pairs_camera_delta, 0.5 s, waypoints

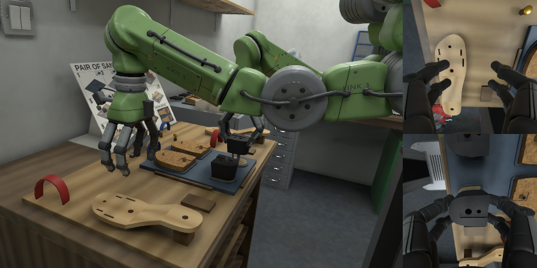R 111 16 791, -7 94 32, -91 -20 37, 50, tips 19 -32 146, 18 34 146, -18 33 146, -18 -32 146. L -147 55 578, -7 94 33, 41 -27 87, 67, tips 19 42 146, 18 -41 146, -18 -41 146, -18 42 146. Base. Camera 365, 7 -94 -33

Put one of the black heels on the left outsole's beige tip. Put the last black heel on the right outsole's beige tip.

R: position x=-2 y=+39 z=+14 rotation rx=+0.0 ry=+0.0 rz=-0.1 grip=-15 thumb thumb_x=-1 thumb_y=+28 thumb_z=-9 index index_x=+4 index_y=-41 index_z=-16 middle middle_x=+4 middle_y=-40 middle_z=-15 ring ring_x=+4 ring_y=+40 ring_z=-16 | L: position x=+0 y=+0 z=+0 grip=+1 thumb thumb_x=+0 thumb_y=+1 thumb_z=+0 index index_x=+0 index_y=+0 index_z=+0 middle middle_x=+0 middle_y=+0 middle_z=+0 ring ring_x=+0 ring_y=+0 ring_z=+0 | base forward=+0 left=+0 turn_left=+0.0
